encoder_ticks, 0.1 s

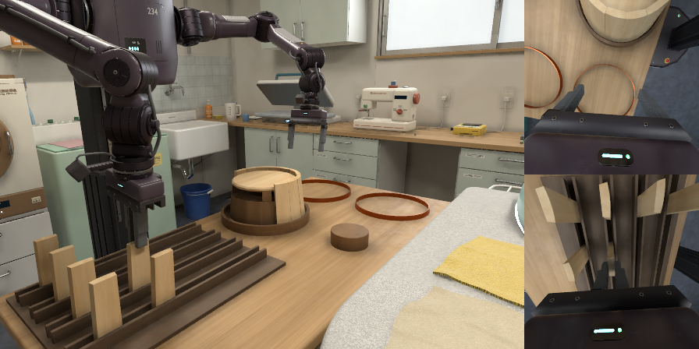R joints 85 49 -112 77 -69 6 35, 492 -340 129, -11 1 -99, -99 10 11, 11. L joints 101 68 -126 96 -58 12 -150, 450 357 171, 0 -21 -98, -100 -4 0, 100. Torso joints 864. Base. Camera 1026 -700 401, -56 79 -26, 82 57 -3
3012,2606,772,2925,1267,2114,2443,11,3197,2820,612,3138,1392,2187,341,100,864,0,0,2048

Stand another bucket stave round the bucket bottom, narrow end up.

3031,2618,780,2944,1245,2115,2447,0,3197,2821,612,3139,1392,2186,341,100,864,0,0,2048
